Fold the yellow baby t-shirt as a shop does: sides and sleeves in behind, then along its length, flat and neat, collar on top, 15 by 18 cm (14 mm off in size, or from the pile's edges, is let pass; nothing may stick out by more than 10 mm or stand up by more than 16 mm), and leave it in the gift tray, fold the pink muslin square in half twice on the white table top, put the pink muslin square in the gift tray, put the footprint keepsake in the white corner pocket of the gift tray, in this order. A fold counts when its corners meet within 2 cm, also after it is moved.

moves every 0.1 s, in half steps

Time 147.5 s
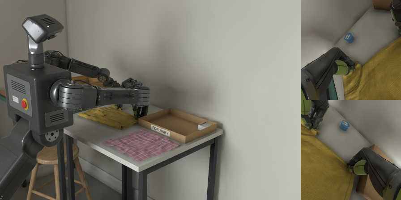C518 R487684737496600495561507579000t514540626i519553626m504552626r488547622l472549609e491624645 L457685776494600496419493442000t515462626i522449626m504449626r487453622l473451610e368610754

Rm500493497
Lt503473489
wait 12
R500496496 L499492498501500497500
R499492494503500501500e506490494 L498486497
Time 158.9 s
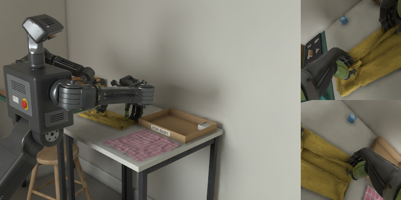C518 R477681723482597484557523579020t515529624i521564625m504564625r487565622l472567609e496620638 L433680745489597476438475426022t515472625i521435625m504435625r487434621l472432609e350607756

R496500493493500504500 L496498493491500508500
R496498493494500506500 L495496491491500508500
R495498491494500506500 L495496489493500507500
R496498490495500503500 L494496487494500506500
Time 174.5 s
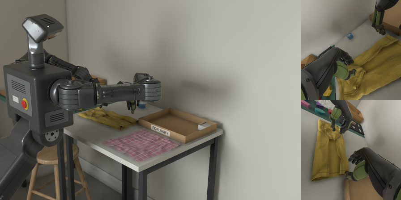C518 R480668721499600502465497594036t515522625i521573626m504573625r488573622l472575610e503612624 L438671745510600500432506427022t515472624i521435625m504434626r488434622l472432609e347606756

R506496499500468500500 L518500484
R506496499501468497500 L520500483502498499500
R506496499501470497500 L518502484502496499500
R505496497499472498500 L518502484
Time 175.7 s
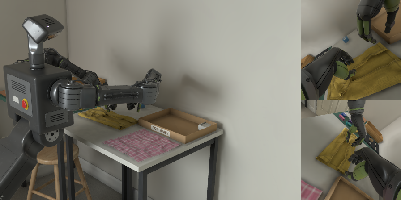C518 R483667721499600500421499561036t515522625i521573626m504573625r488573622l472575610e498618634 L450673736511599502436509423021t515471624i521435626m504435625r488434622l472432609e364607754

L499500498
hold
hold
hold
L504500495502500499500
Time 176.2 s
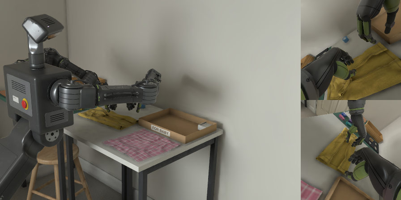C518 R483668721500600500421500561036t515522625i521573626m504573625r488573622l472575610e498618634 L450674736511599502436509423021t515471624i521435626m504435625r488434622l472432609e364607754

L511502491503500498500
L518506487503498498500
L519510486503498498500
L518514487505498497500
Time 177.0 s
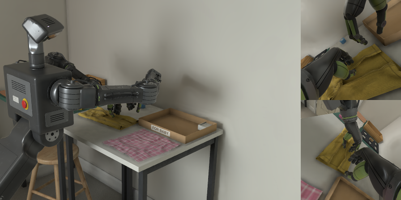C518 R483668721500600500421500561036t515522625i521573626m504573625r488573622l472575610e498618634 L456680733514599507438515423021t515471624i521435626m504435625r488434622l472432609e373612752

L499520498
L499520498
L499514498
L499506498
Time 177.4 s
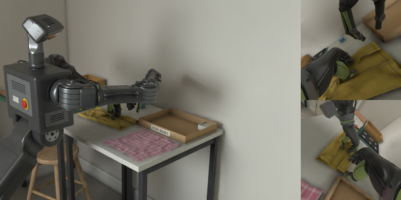C518 R483668721500600500421500561036t515522625i521573626m504573625r488573622l472575610e498618634 L456684733514599508438515423021t515471624i521435626m504435625r488434622l472432609e373615752

hold
L497500499
Lt500501500
hold
Li500496500m500495500r500494500l500492500
Ll501492500
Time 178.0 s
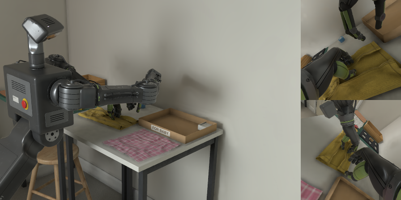C518 R483668721500600500421500561036t515522625i521573626m504573625r488573622l472575610e498618634 L456684733514599507438515423023t515471624i521433626m504432625r488431622l472428609e373615752

Li500495500m500495500r500494500l501492500
Li500495500m500494500r500494500l500493500
L500500500i500494500m500494500r500493500
Li500494500m500494500r500493500l500495500
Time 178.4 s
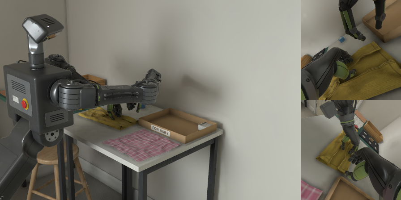C518 R483668721500600500421500561036t515522625i521573626m504573625r488573622l472575610e498618634 L456684733514599507438515423031t515471624i521426626m504425625r488422622l473420609e373615752

Li500494500m500494500l500497500
L499500498i500494500
Lm500497500
hold
hold
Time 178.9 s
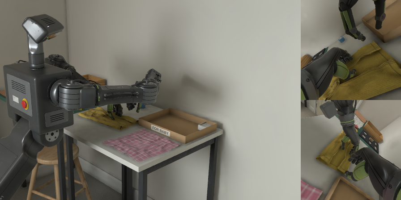C518 R483668721500600500421500561036t515522625i521573626m504573625r488573622l472575610e498618634 L456684733514599507438515423037t515471624i521420626m504420625r488419622l473417609e373615752

hold
L499492498
L499482498
L500468500
L499462498e497476502
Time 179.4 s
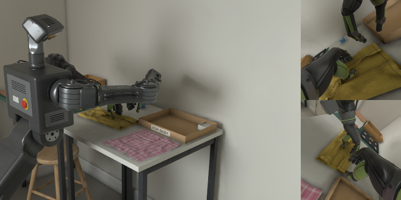C518 R483668721499600500421500561036t515522625i521573626m504573625r488573622l472575610e498618634 L456681733514599507438515423037t515472624i521420626m504420625r488419622l473417609e373614752

Re499498503 L499466498e498476501
L499474498
hold
hold
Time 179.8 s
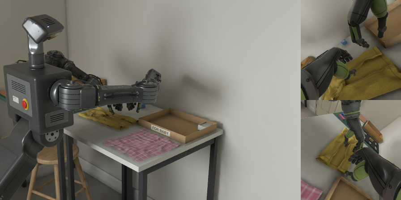C518 R483668721499600500421500561036t515522625i521573626m504573625r488573622l472575610e498618634 L456675733514599507438515423037t515472624i521420626m504420625r488419622l473417609e372610752

hold
L502494492500508500500t500506500i500505500m500505500r500505500l500504500
L504492483499518503500
L505490481499522503500i500505500m500505500r500505500l500504500
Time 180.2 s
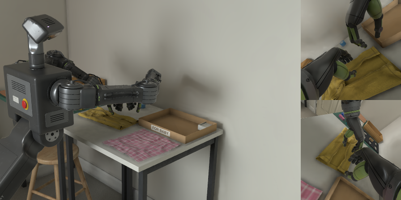C518 R483668721499600500421500561036t515522625i521573626m504573625r488573622l472575610e498617634 L456675732514599507435514426038t515475624i521422626m504422625r488422622l473420609e372610753

R497500499 L506490480499522503500i500506500m500505500r500505500l500504500
R497502499 L506492480499524503500t500498500i500502500m500501500l500505500
R497502499 L506492480499526503500t501490498i500504499m500501499
R498502501 L506492480499526503500t500497500m500501500e496484500
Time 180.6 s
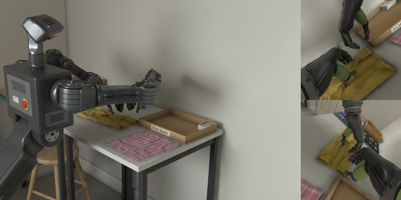C518 R483668721500600500421500561036t515522625i521573626m504573625r488573622l472575610e498618635 L458674727513599503421512440033t515475624i521428625m504426625r488428622l473426609e370608753

R497502502 L507490477499528503500t501493498i500506499m500504499
R496502500 L507492477500528504500t500506501i500499501m500502501
R496502500 L507492477500528504500
R496502500 L507494477498530504500t499506501
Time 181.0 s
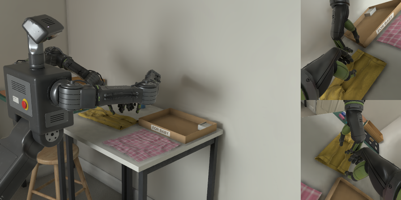C518 R482669721500600500421500561036t515522625i521573626m504573625r488573622l472575610e498618635 L459672722510600501410509458031t516475624i521429626m504429625r488428622l473426609e370605753

R497504499 L507496477498530504500
R496504500 L507496477500530504500
R492504503i500503500 L511494472502532503500m501498500
R489504505500500500500 L512492474501534502500m501495500e515482493
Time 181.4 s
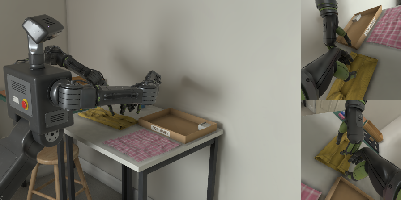C518 R483670722499600500421499562033t515522625i520568625m504573625r488573622l472575610e497619635 L460672718507600498403506476031t515477624i521429626m503433625r488428622l473426609e371603752

R490506504i501506500 L511496477502534503500m501495500e515478493
R486506504i501508500 L513494471502536503500m500498500
R487508501i501508500 L510494475502534503500r501494500
R489502502 L510494475502534503500m500501500
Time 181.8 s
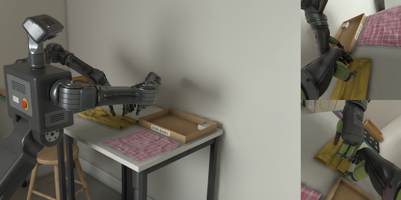C518 R483672722499600500422499562035t515522625i521570625m504573625r488573622l472575610e497620636 L462672713504600497400504500034t515477624i521429626m504428625r488429622l472430610e373600751

R486502504502498499500 L510498478503534505500m500501500r500499500
R494502501 L506500480503532505500r499501500l500497499
R497502499i500498500 L505498481502530503500l500499500
R497502499500500500500i500496500 L505498481501530502500r500501500
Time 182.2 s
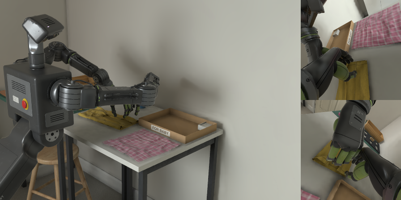C518 R481673723499600501421499561038t515522625i521576625m504573625r488573622l472575610e497620636 L464672708501600498404501526034t515477624i521429626m504429625r487428622l473426609e377598749

R497502502 L503500482500528504500
R497502502 L502500485500528504500
L503500486501526502500e514512496
R497500499 L503504486503526501500e512514497
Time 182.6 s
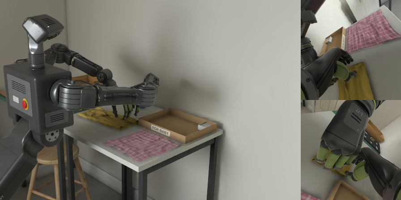C518 R480673724499600501421498561036t515522625i521572625m504573625r488573622l472575610e496621637 L465672705498600499411499546034t515477624i521429626m504429625r488428622l473426609e380600749

R497500499 L502508487503524501500
L501518490503522501500
L500522493502520499500
L500514496502512499500
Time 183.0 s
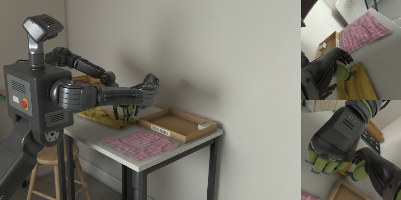C518 R480674724499600501421498561036t515522625i521572625m504573625r488573622l472575610e496621637 L466676703498600501420498560034t515477624i521429626m504429625r488428622l473426609e382605748

L499504498
hold
hold
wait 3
R497498499
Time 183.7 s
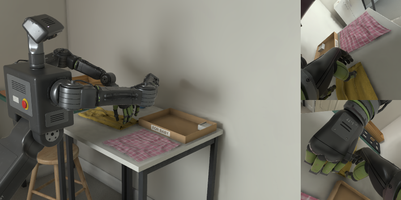C518 R480674724499600501421498561036t515522625i521572625m504573625r488573622l472575610e496621637 L466677703498600501421498562034t515477624i521429626m504429625r488428622l473426609e383606748

hold
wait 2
R499502498 L499500498
R499506498 L499504498
R499514498501500502500 L499512498
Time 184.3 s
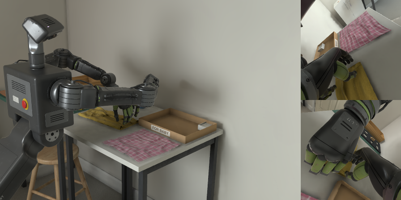C518 R480675724499600501421498561036t515522625i521572625m504573625r488573622l472575610e496622637 L466678703498600501421498561034t515477624i521429626m504429625r488428622l473426609e383606748

R500520500 L499516498
R502524499501500502500 L499516498
R502524499504500502500 L498518497
R501522497 L498518497
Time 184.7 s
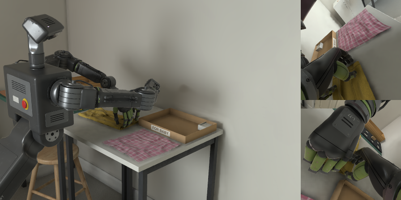C518 R481680724497600502421496561036t515522625i521572625m504573625r488573622l472575610e496625637 L466681703498600501421498561034t515477624i521429626m504429625r488428622l473426609e383609748

R501520497 L499516498
R501516497501500502500 L499512498
R500510500 L499508498501500502500
hold
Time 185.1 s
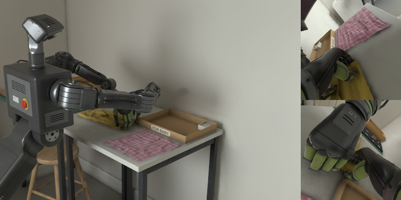C518 R481684724496600503421495561036t515522625i521572625m504573625r488573622l472575610e495628637 L466684703498600501421497561034t515477624i521429626m504429625r488428622l473426609e384611748

L497500499
hold
Rt499499500
Rt499505500i500495500m500495500r500495500l500496500 Lt501496501i500507500m500505500r500505500l500504500
R496500500 L496500500
R494500501i500495500m500495500r500495500l500496500 L494500501t500496500i500507499m500505500r500505500l500504500
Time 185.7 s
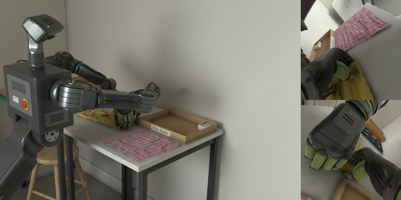C518 R481684724496600503421495561031t515524624i521570625m504570625r488571622l472573610e495628637 L466684703497600502421497561029t515476625i521432626m504431625r488431622l473428609e384610748

R492500503501500502500t500505500i500495500m500495500r500495500l500495500 L494502501501500502500t500494500i500507500m500505500r500505500l500505500
R492500503i500495500m500495500r500495500l500495500 L495502503t500494500m500505500r500505500l500505500
R493500504501500502500t500505500i500495500m500495500r500495500l500495500 L495500503t501495500i500505500m500505500r500505500l500505500
R493500504t500504500i500495500m500495500r500495500l500494500 L495500503501500502500t501493500i500507500m500505500r500505500l500505500
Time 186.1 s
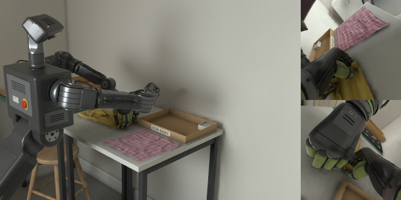C518 R480684725495600504421494561018t515530624i521563625m504563625r488564622l472566610e495629638 L465684703496600502421496561016t515470625i521440626m504438625r488438622l472435609e384610748

R493500504501500502500t500504500i500495500m500495500r500495500l500494500 L495502503t500493500i500507500m500505500r500505500l500506500
R492498503t500505500i500495500m500495500r500495500l500494500 L494502501t500493500i500507500m500505500r500505500l500506500
R492500503503502501500t500505500i500494500m500495500r500495500l500494500 L492502503503500501500t500492499i500508499m500506500r500505500l500506500
R493500504t500506500i500494500m500495500r500495500l500494500 L493502504i500508498m500506500r500505500l500506500
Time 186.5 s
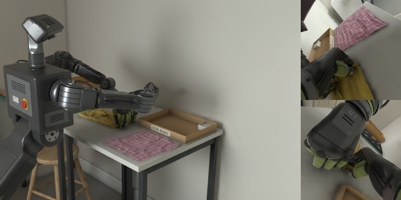C518 R478684726494600504421493561010t515533625i521558626m504558626r488558622l472559610e494629638 L464684704496600503421495561007t515466626i521445627m504443626r488443622l472441609e383609748

R495500503501500502500t500507500i500493500m500494500r500495500l501494500 L493502504501500502500t500497499i500505498m500506499r500505500l500506500
R493500504t500502499i499492499m500494500r500495500l501494500 L493502504m500507499r500505500l500506500
R495500503501500502500i499491498m500493499r500495500l500494499 Lm500507499r500505500l501505500e502494499
Rm500493499r500495500 Lt500494498i500503499m500502499r500504500
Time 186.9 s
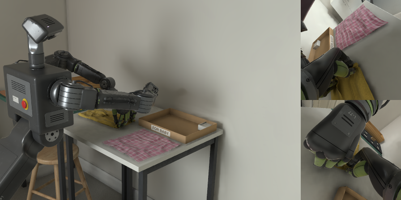C518 R477684727493600505422491561004t515533625i521551626m504552626r488551622l472551610e494629638 L463684705495600504421493561003t514468626i521450625m504449626r488450622l472449610e383609748

Rt501511497m500498498r500496500 Lt501485496i500507498m500502498
Rt502521494i499493497m501497497 Lt502477493i499510496m500504497
Rt503528491i499489495m501495496 Lt503472489i498513494m501507496
Rt503528490i499488495 Lt503473490
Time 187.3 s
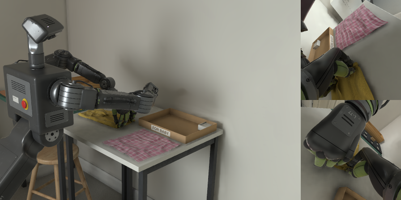C518 R477684727493600506422491561002t515534625i521549625m504552626r488548622l472549609e494629638 L463684705495600504421493561002t514465625i521449626m504449626r487452622l473451610e383608748

Li499515494
Rm500493497
hold
hold
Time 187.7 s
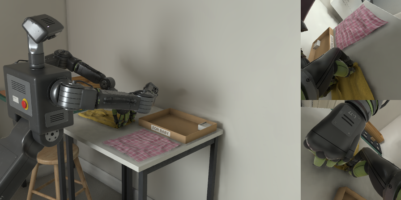C518 R477684727493600506422491561001t515535625i522549625m504552626r488548622l472549609e494629638 L463684705495600504421493561001t515465625i521449626m505448626r487452622l473451610e383608748

hold
Ri497488495
R499498498 L496498498
R499494498499500498500t503527490 L496494498
R499486498498500497500i500487495 L496488500
R497480499498500497500 L496480500499500498500
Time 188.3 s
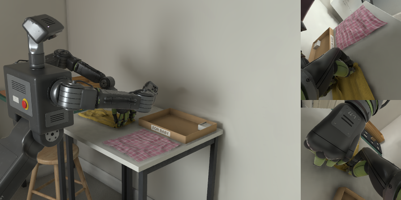C518 R477682727495600504421493561001t515535625i522550625m504552626r488547622l472549609e494629639 L462683705495600504421493561001t515465625i521449626m505448626r487452622l473451610e382608748

R496476500498500497500 L496476500498500497500
R494474501498500497500m501492496 L495474503498500497500
R492472503497500495500 L493472504498500497500
R493474504497500495500e498474515 L490474504498500497500
